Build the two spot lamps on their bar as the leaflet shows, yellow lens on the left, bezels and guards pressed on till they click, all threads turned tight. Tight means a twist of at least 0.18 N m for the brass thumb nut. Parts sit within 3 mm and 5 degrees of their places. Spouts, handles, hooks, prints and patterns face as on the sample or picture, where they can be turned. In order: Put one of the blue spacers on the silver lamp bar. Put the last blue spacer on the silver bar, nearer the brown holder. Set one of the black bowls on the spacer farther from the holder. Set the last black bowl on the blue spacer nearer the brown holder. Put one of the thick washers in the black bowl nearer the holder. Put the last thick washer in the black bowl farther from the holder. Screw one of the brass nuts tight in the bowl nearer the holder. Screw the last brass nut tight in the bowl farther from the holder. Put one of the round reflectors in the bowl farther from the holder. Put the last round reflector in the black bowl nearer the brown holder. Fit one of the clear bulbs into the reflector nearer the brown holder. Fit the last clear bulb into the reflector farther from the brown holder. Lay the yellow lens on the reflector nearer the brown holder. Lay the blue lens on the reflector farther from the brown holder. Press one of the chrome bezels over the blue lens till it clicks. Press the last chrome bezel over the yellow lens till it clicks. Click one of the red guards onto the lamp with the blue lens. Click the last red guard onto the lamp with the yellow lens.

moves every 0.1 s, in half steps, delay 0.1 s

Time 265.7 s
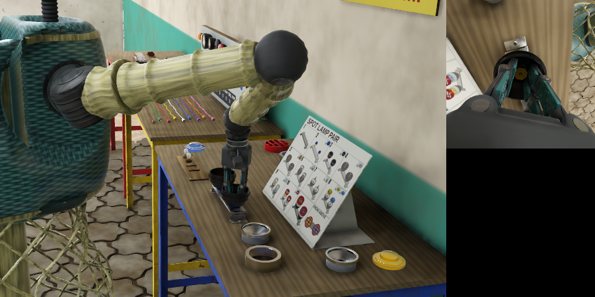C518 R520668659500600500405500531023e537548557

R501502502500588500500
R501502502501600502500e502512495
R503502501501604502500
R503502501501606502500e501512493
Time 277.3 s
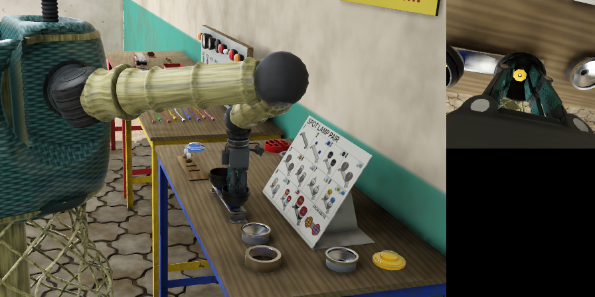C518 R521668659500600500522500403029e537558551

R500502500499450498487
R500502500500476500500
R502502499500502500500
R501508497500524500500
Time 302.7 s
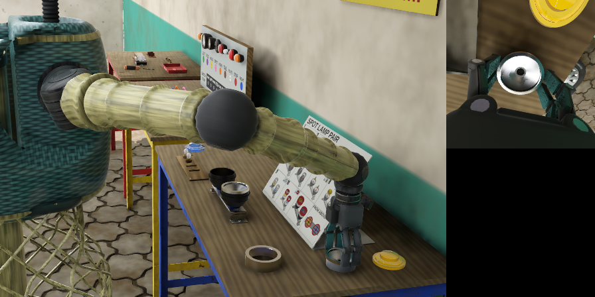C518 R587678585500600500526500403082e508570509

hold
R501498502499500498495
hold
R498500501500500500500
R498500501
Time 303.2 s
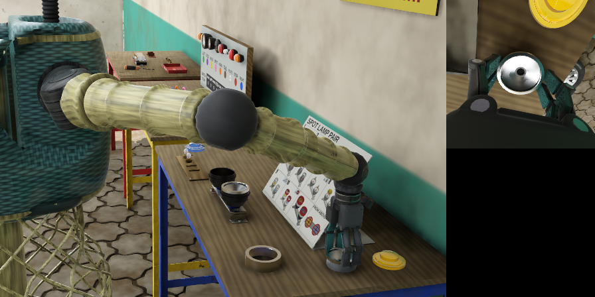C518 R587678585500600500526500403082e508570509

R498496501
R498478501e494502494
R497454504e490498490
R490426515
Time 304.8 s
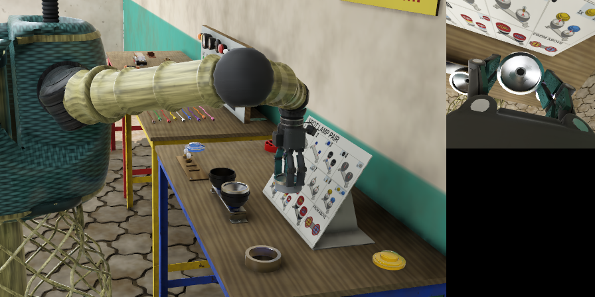C518 R554643634500600499526499403082e517552524

R423506609e547476593
R425510608e545478598
R425512608e543478606
R424514606e541484610
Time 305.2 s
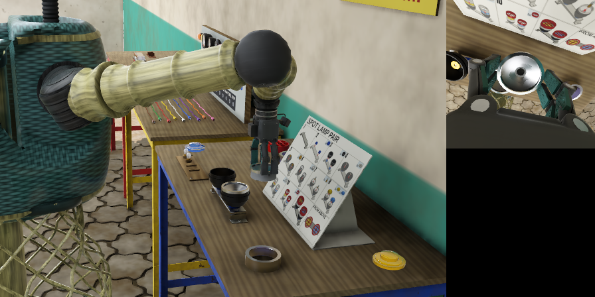C518 R538644657500600499526499403082e527546544

R424514606e536488615
R426516605504498503500e530490616
R428516602e525494619
R438516590e520500606
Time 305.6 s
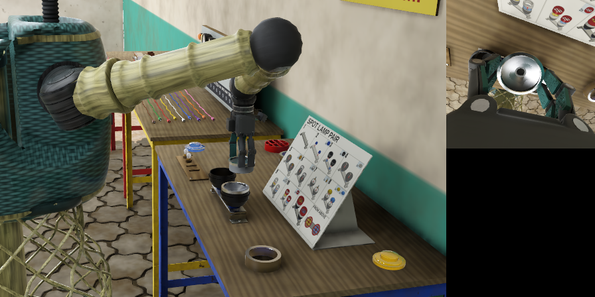C518 R522647679500600499526499404082e535542569

R448520572e513506589
R467522548e509512561
R482522526e506510536
R494512510e503508514
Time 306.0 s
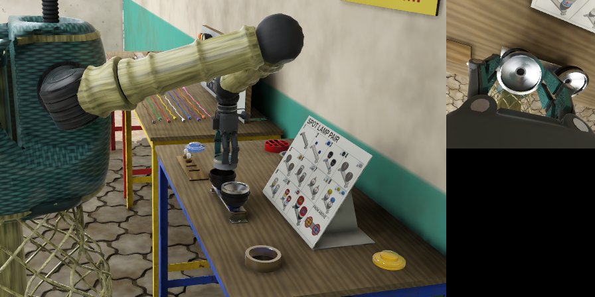C518 R512651695500600499527499404082e538543588

R497506502
hold
hold
hold
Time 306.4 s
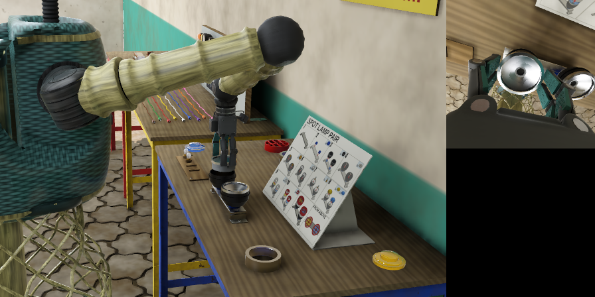C518 R511653696500600500527500404082e539544590

hold
hold
R500500500
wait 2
R495508496
R493514495
R495518496
R499516498
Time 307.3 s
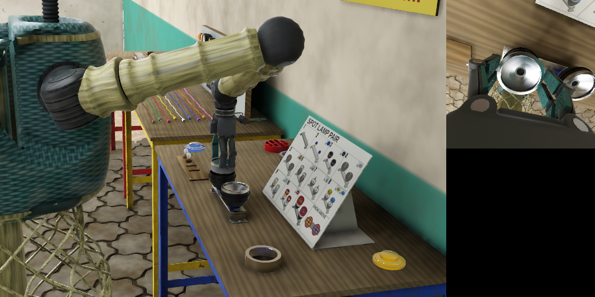C518 R510655695500600500527500404082e539544590

R498520501
R500526500e506516506
R500526500e505518509
R500520500e505514504
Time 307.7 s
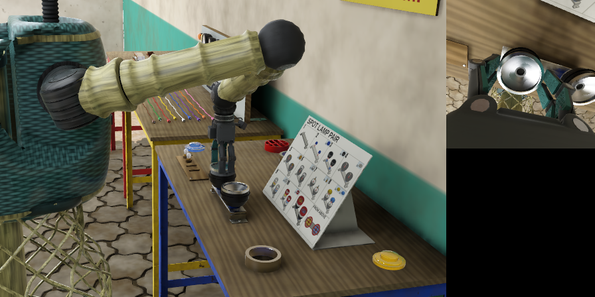C518 R510659695500600500527500404082e540547592

R498510501
hold
hold
R500500500
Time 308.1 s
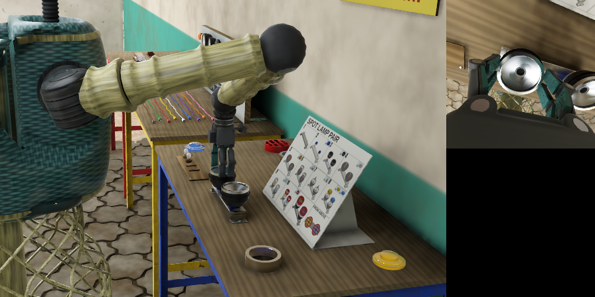C518 R510662695500600500527500404082e541548593

R500500500500500500511
hold
hold
hold
R498496501
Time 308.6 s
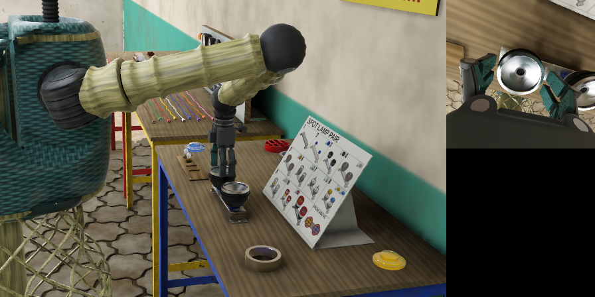C518 R510662695500600500527500404093e541548593

R497482504
R495466512
R484458541e495480532
R471462571500500500460e496486566
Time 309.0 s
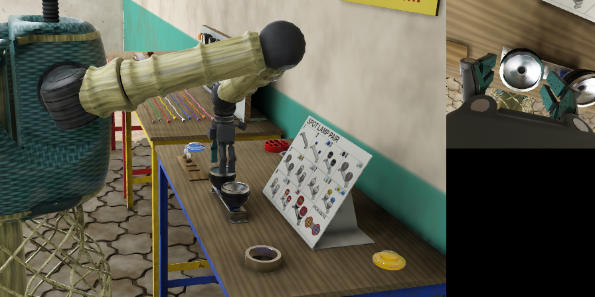C518 R510658696500600500527500404093e540546593

R462480597500502500460e494492600
R458498610500500500460e493506616
R455510612500500500462e488512623
R453512613e485518621
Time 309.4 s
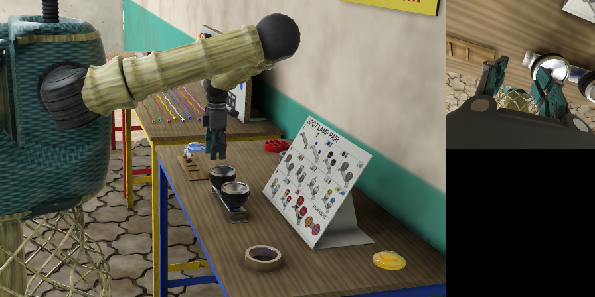C518 R503654712500600500526500403057e539544612

R455512612e478520617
R455512612e474522613
R455512612e468524611
R455512612e465526606
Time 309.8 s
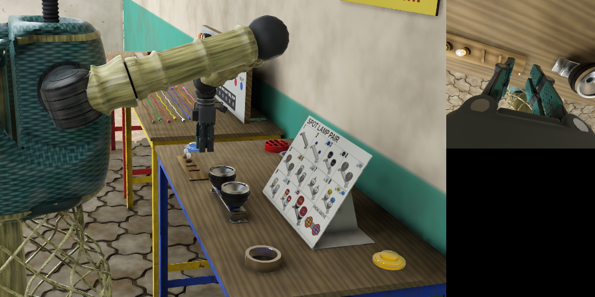C518 R493656739500600499526499403033e534548638

R456512614e460528605
R456514614e454528603
R458514610e453534597
R459514603e450534592
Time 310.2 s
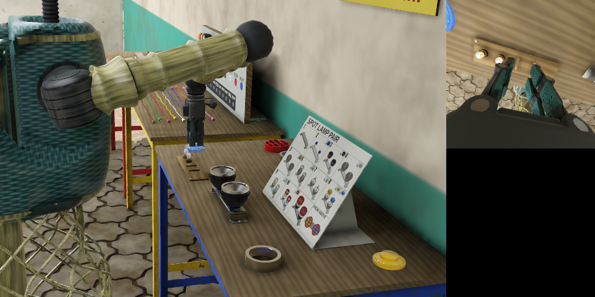C518 R483659764500600499526499404033e526554661

R464516588e455532575
R473518570e462528560
R484522545
R495520524
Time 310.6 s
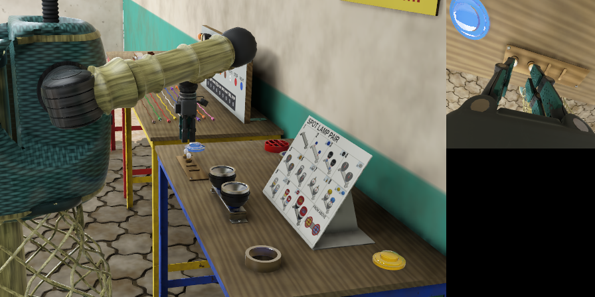C518 R475662783500600499526499404033e516561678

R500512509
hold
hold
hold
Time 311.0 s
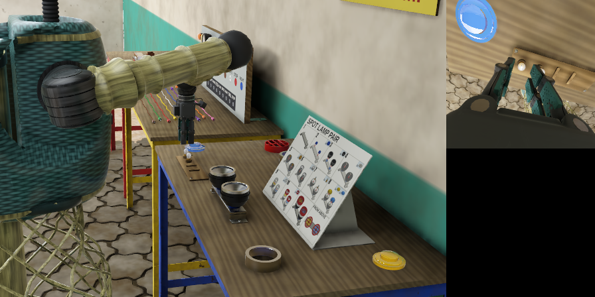C518 R474665786500600500526500404033e514563681

R501514497
R501530497
R501540497e502528503
R502540499
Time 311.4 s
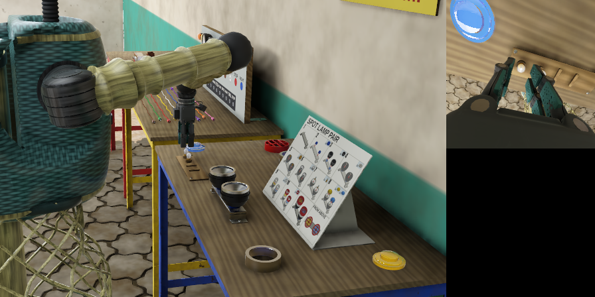C518 R474669786500600500526500404033e514564681

R502532499
R500522500
R500512500
hold
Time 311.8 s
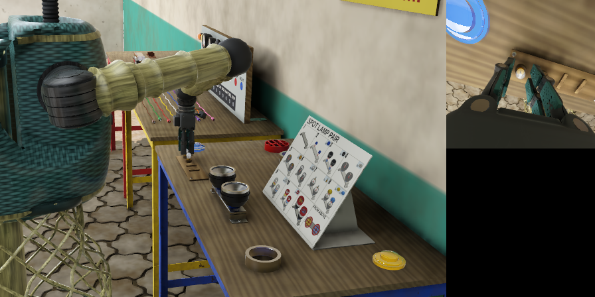C518 R475676786500600500526500404033e514569682

hold
R500498500500500500476
hold
hold
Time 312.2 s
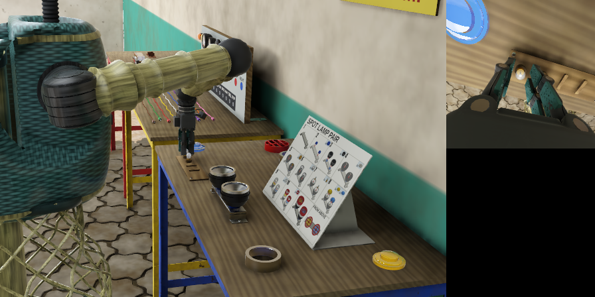C518 R475676786500600500526500404025e514569682

hold
hold
hold
R499480498
R503460494e506478490
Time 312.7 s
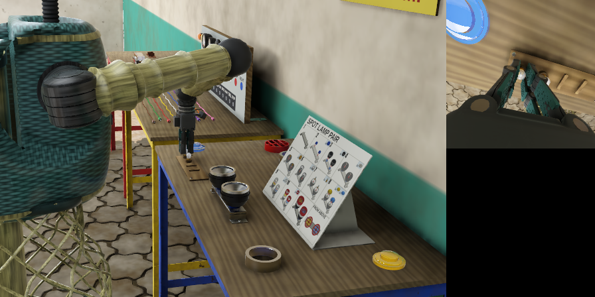C518 R475675786500600500526500404014e514569682

R512442473e519462469
R521436447e533454448
R534444417e545450425
R540462395e553456406
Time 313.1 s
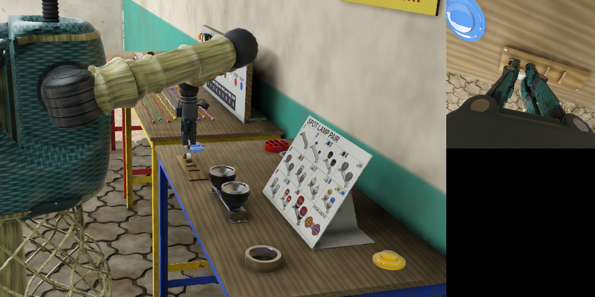C518 R478663778500600501526500404014e518561676

R546472385e555462396
R548478384e550466392
R548482384e545470391
R547482383e539472389
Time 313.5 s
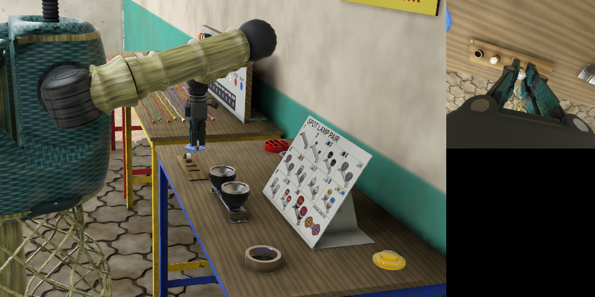C518 R488657754500600501526501404014e529552654

R547480383e534472385
R547480383e530478381
R548482384e523478380
R548482384e516478377
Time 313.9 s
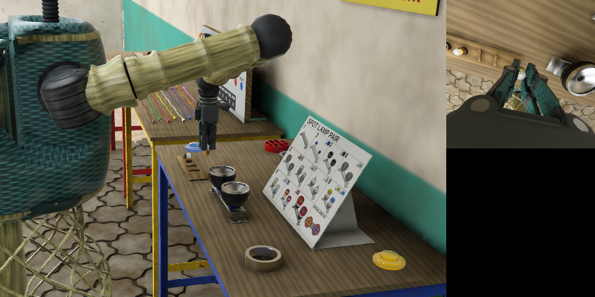C518 R498653729500600501526501403014e536546629

R546482385e512482377
R544484389e506488380
R539492405e502494396
R531498423e499498416
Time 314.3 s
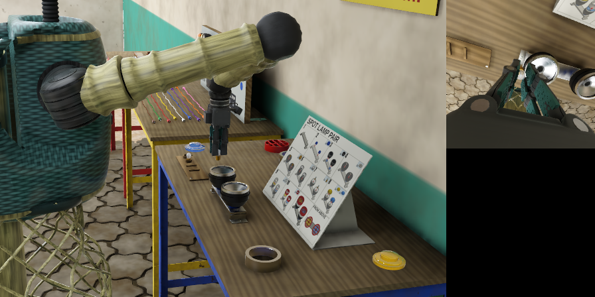C518 R507649705500600501526501403014e539543602

R522508449e499504445
R511514471
R503512489
hold
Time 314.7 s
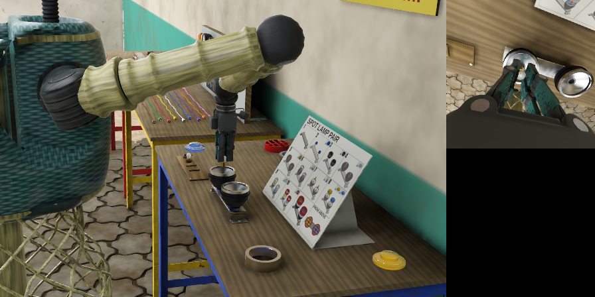C518 R511651695500600500526500404014e539543589

R500500500
hold
R499502498
R491510496
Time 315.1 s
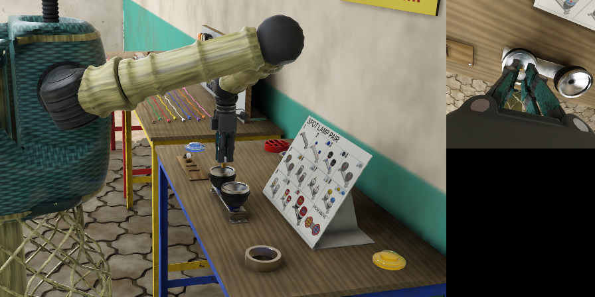C518 R511651695500600500526500403014e539543589

R485520494
R488522495
R496520497
R500518500e505514502
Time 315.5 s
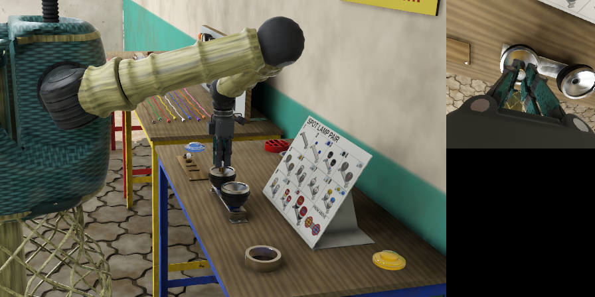C518 R509655694500600500526500403014e539544590

R498518501e505516502
R498516501
R500514500
R500514500
